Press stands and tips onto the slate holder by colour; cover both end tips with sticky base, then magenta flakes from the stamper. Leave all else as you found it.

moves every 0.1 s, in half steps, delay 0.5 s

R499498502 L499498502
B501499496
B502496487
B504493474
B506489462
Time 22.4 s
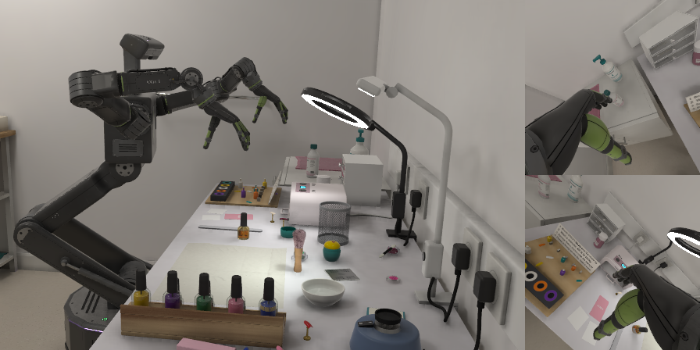C512 R476564648500600500599500513096t515488623i521606624m504606625r487607622l472604602e378524631 L510556762500600499401499488096t515512623i521394624m504394625r487393622l472396602e455534826

B508485450
B509482441
B510480433
B511479427
B511478424
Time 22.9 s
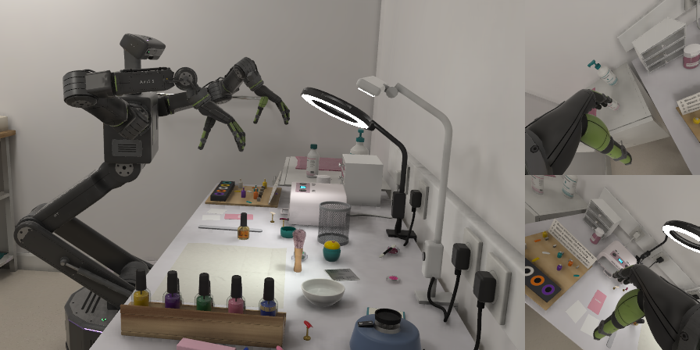C512 R471564642500600500600500508096t515488623i521606624m504606625r487607622l472604602e374524629 L512556754500600499400499494096t515512623i521394624m504394625r487393622l472396602e459534822

B512477423
B511477425
B511478428
B510481434
B509483441
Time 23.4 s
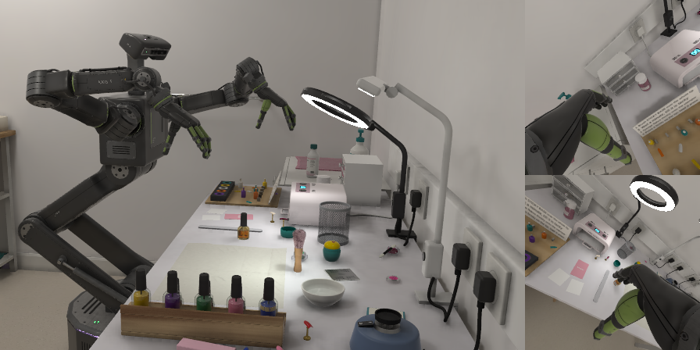C512 R447564612500600500599500484096t515488623i521606624m504606625r487607622l472604602e352524624 L514556711499600500402499518096t515512623i521394624m504394625r487393622l472396602e477534792

B507486451
B506489462
B504493474
B502496488
hold
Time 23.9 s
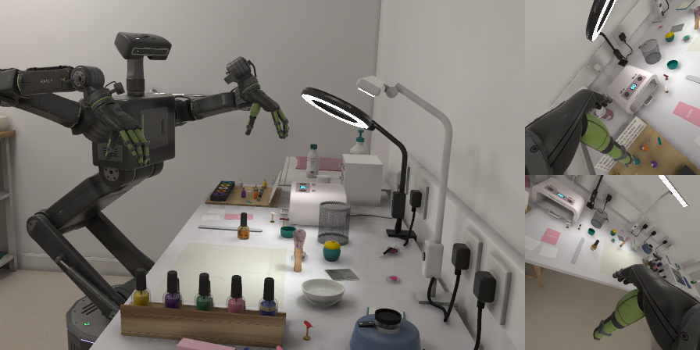C512 R413564587500600500591500458096t515488623i521606624m504606625r487607622l472604602e323524624 L503556665499600500410499543096t515512623i521394624m504394625r487393622l472396602e490534752

hold
hold
hold
hold
hold
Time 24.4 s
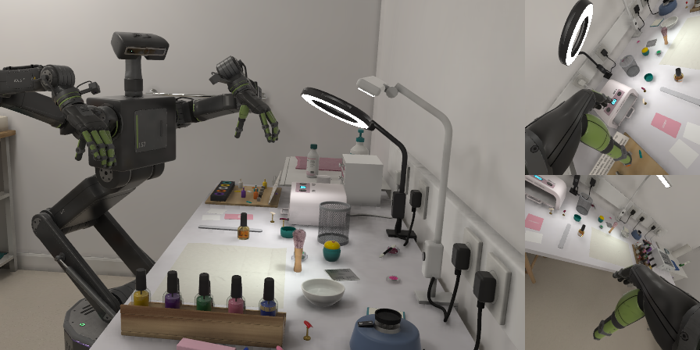C512 R398564580500600500586500449096t515488623i521606624m504606625r487607622l472604602e310524627 L496556649499600500415499552096t515512623i521394624m504394625r487393622l472396602e492534733

hold
hold
Lm500503500
Li498500500m500520498r500513502l500503502
Li496500500m500547483r500540494l502524507
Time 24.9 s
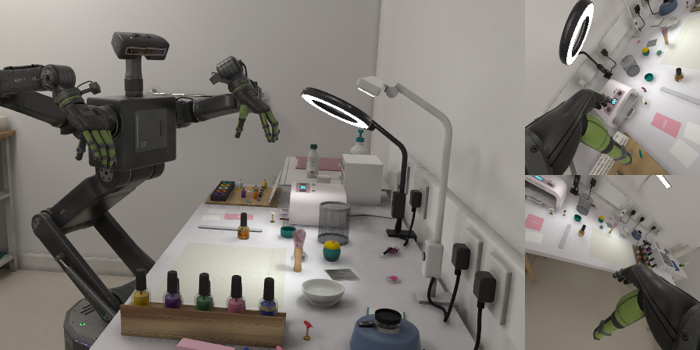C512 R398564580500600500586500449096t515488623i521606624m504606625r487607622l472604602e310524627 L496556649499600500415499552096t515512623i521394624m504394625r487393622l472396602e491534734

Li495500500m502556459r502561468l506556494
Lm502540454r503552450l507562465
Li498500500m502516466r502526453l505539454
Lr501506474l502511464
Ll500500487
Lt500498501i500502501r500500496l500499494
L508506515498508504500t500495501i500504501
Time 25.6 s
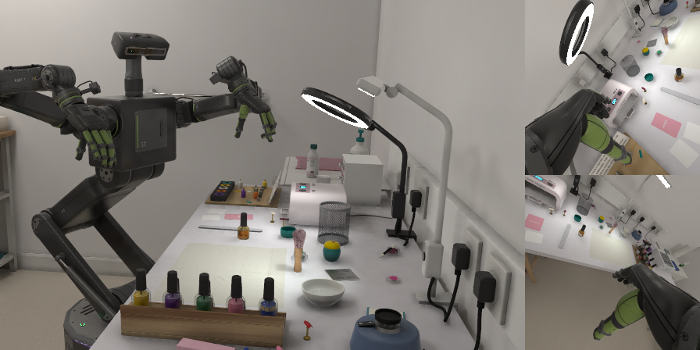C512 R398564581500600500586500449096t515488623i521606624m504606625r487607622l472604602e310524627 L496556649499600500415499552080t515512623i517394624m504440608r487434615l474423609e491534734

L522516533496518509500r500499499
L534524548494526513500t500493501i500507501
L539528557493530514500i500507501
L541528558492532516500
L539528557492532516500i499504500
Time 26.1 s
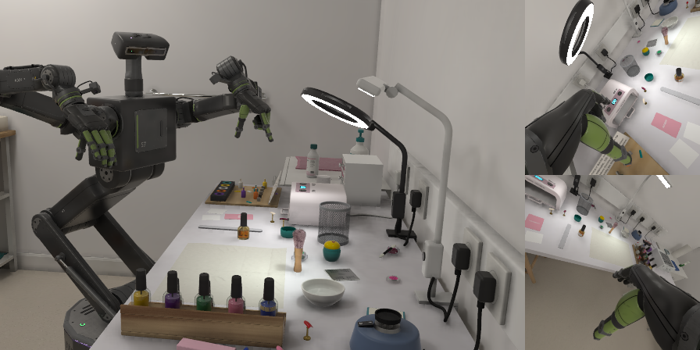C512 R398564581500600500586500449096t515488623i521606624m504606625r487607622l472604602e310524627 L496556649499600500415499552072t515512623i516395624m506456575r490460567l478462562e491534734

L540530555492532516500i500503500
L540530555492532516500i500503499
L539530557492532516500t500500499i500503500
L539530557493534514500t500497500i500504500
L539530557493534514500t500496500i500506500
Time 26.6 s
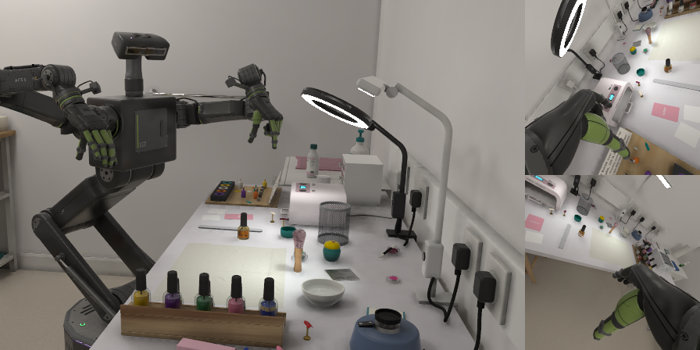C512 R399564581500600500586500449096t515488623i521606624m504606625r487607622l472604602e310524627 L504562661488599496429494570059t515504624i516405626m506456575r490460566l478461560e500545750

L540528555492532516500t500496500i500504500
L540530555492532516500t500497500i500504500
L540530555493532514500t500497500i500505500
L540530555493532514500t500496500
L538530554492532516500i500505500
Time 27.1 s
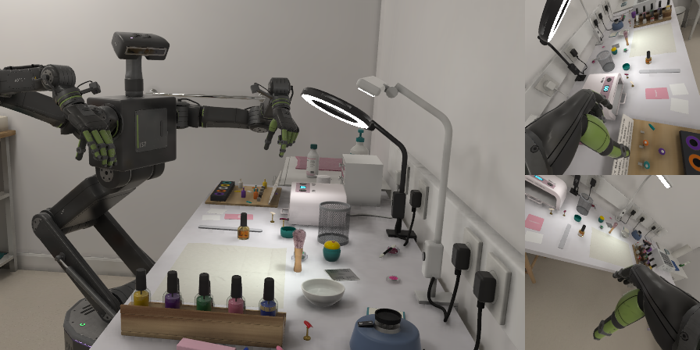C512 R398564581500600500586500449096t515488623i521606624m504606625r487607622l472604602e310524627 L514570675472596495455491589054t515502625i515410626m506456575r490460566l478461560e502557766

L534528550493530514500t500497500i500505500
L528522543495526511500t499497500i499505500
L520512528497518505500t499497500i499505500
L507504512t500497500i500505500
Lt500497500i500506500
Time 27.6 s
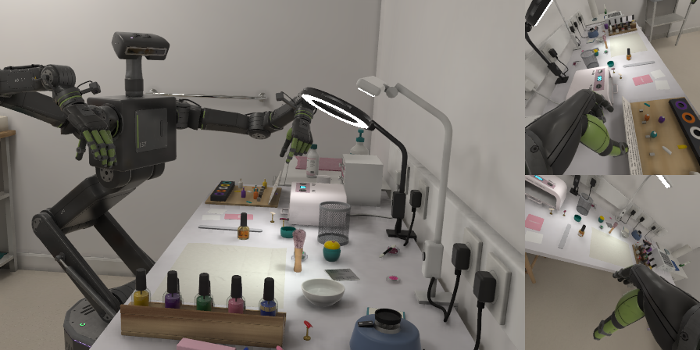C512 R398564581500600500586500449096t515488623i521606624m504606625r487607622l472604602e310524627 L524578689458591498483494598045t515497625i516418625m506456575r490460566l478461560e502563770

Lt500496500i500506500
Lt500496500i500506500
Lt500496500i500506500
Lt500495500i500506500
Lt500495500i500506500
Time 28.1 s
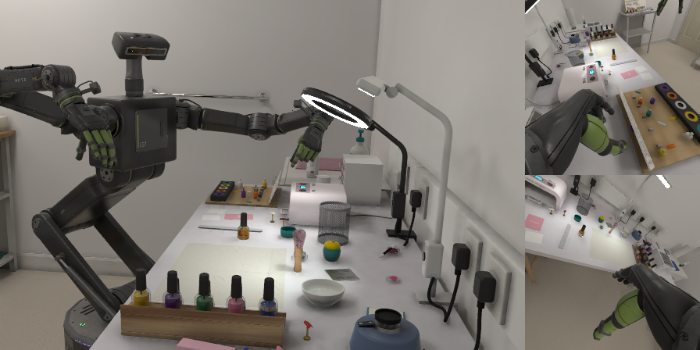C512 R399564581500600500586500449096t515488623i521606624m504606625r487607622l472604602e310524627 L530583698450587503503498600038t515493625i515424626m506456574r490460566l478461560e502563765

Lt500494500i500506500
Lt500494500i500506500
L499498502499500502500t500494500i501506500
Lt500494500i501505500
Lt500494500
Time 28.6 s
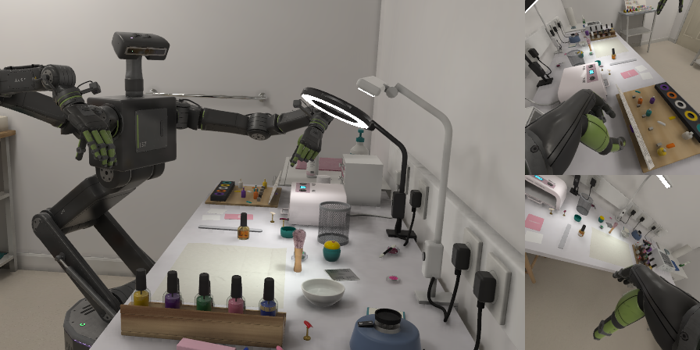C512 R399564581500600500586500449096t515488623i521606624m504606625r487607622l472604602e310524627 L530583698451587504503497600027t515487625i515433626m506456574r490460566l478461560e502563765

Lt500494500
Lt500493500
Lt500493500
Lt500493500
Lt500494500
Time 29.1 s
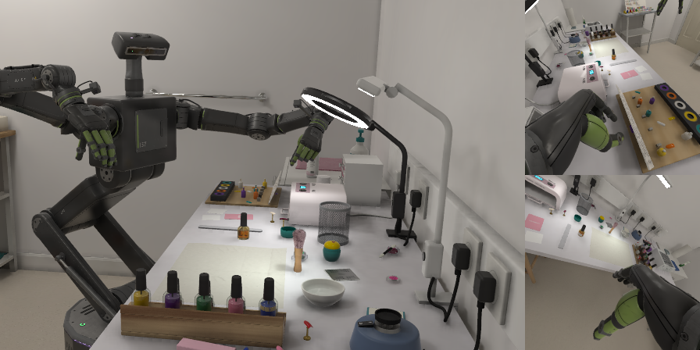C512 R399564581500600500586500449096t515488623i521606624m504606625r487607622l472604602e310524627 L530583698450587503503498600014t515478625i516442626m506456574r490460566l478461560e502563765

L502500501t500494500i500504500
L501518498t500494500i501506500
L499538493500502500500t500494499e498510499
L498554490t500494499
L500560491500502500500t500497499i500502499m500500499r500500499
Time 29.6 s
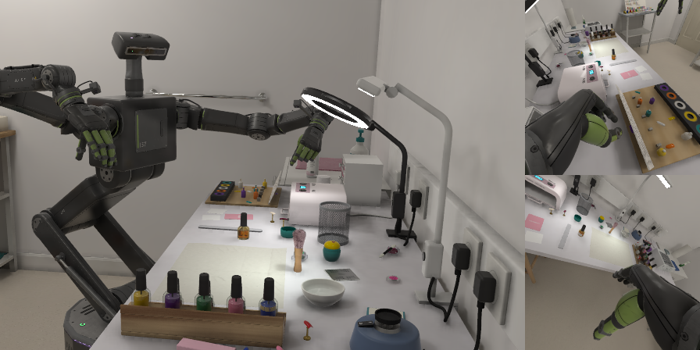C512 R399564581500600500586500449096t515488623i521606624m504606625r487607622l472604602e310524627 L530583698450587503503498600004t515469625i516444626m506456574r490460566l478461560e502563765

L500560491500502500500l501500499
L500550491m500500498
L500530496t500496499m500500499
hold
Lm500500501
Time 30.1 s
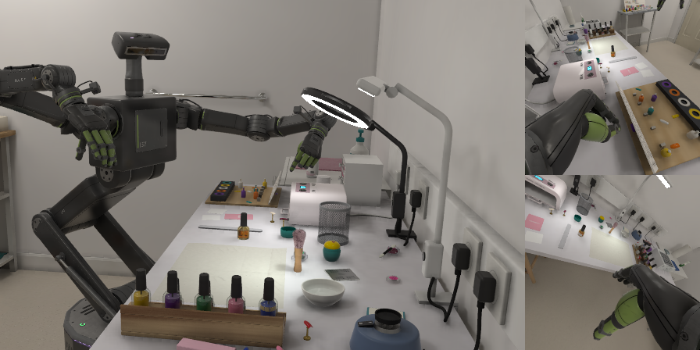C512 R398564581500600500586500449096t515488623i521606624m504606625r487607622l472604602e310524627 L530589697450587504504498600000t515462625i517449625m506456574r490460566l478461560e501565764

L499498502i500499500
hold
L499498502500502500500t500496499l500500501
Li500498500
Lt500497499
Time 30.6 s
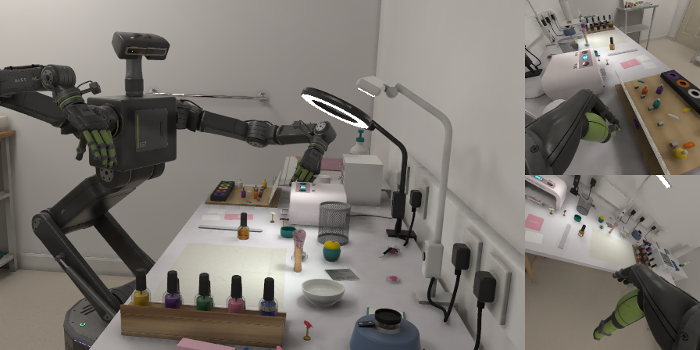C512 R399564580500600500586500449096t515488623i521606624m504606625r487607622l472604602e310524627 L530601694450586505505497600000t515462625i517451625m506456573r490460565l479461559e501570762

hold
hold
hold
hold
L501496503
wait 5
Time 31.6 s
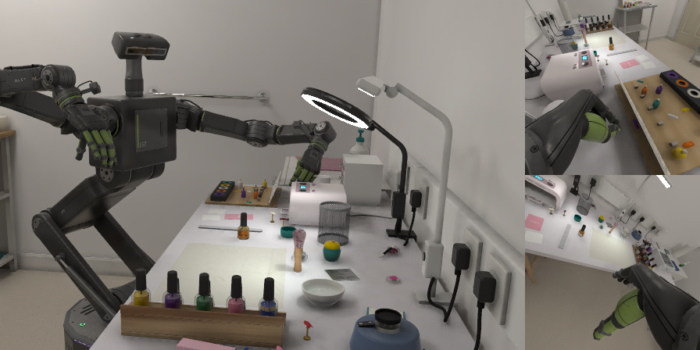C512 R399564581500600500586500449096t515488623i521606624m504606625r487607622l472604602e310524627 L530601694450586505505497600000t515462625i517451625m506456574r490460565l479461559e501569762

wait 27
L483504503501498498500
L467510504
L457516506499498497500i500498500
L456516503499498497500
L461518503
L470520503
L485518504
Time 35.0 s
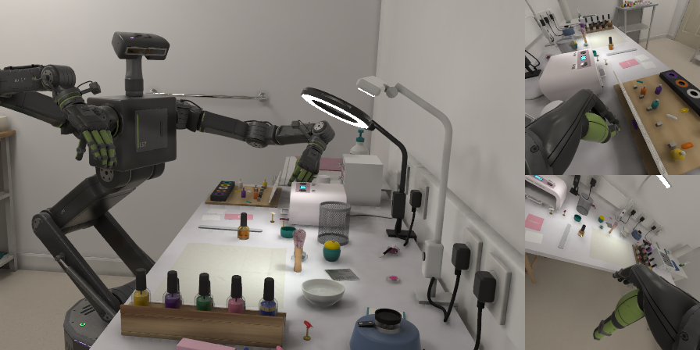C512 R399564580500600500586500449096t515488623i521606624m504606625r487607622l472604602e310524627 L529601694451587505505497600000t515462625i517451625m506456574r490460565l479461559e500570764

L495514502
hold
hold
hold
L502500514
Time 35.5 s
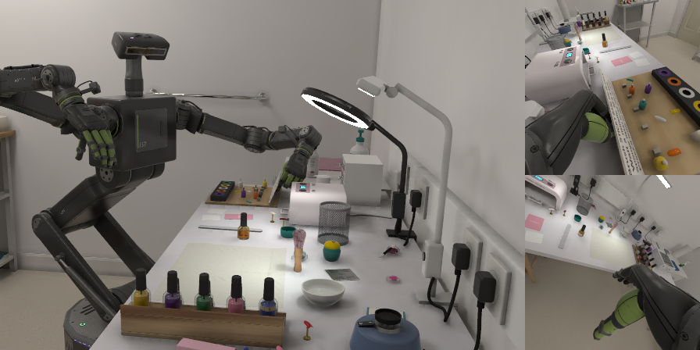C512 R398564581500600500586500449096t515488623i521606624m504606625r487607622l472604602e310524627 L519606695452588505504497600000t515462625i518451625m506456574r490460565l479461559e499577774

L502500528t500496499
L503500535i500499500
L503500535
L505500536i499500500
L505500536
L503500535
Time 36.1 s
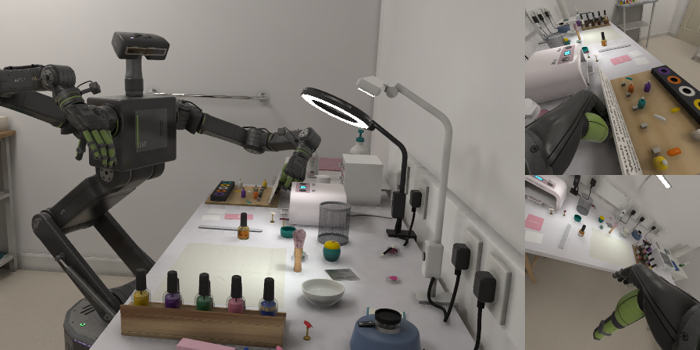C512 R398564581500600500586500449096t515488623i521606624m504606625r487607622l472604602e310524627 L518608696452587504504497600000t515462625i518451625m506456574r490460565l479461559e498579775

L503500535t500497499m500500499l500500499e498492528
L503500535r500500499
L504500533
L502500532
L503500530
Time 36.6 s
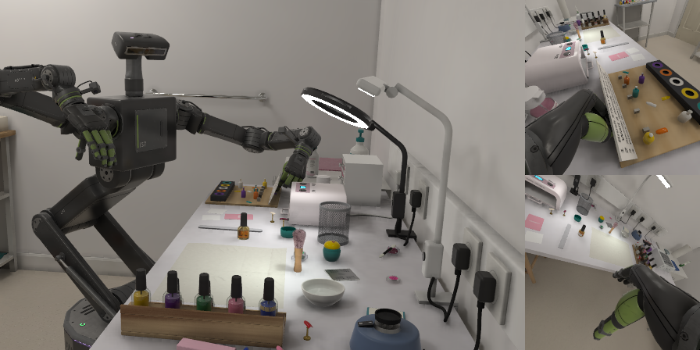C512 R398564581500600500586500449096t515488623i521606624m504606625r487607622l472604602e310524627 L519608705452588504504497600000t515461624i517449625m506456574r490460565l479461559e497579782

L502500519
L501500507
hold
Li501501500
hold
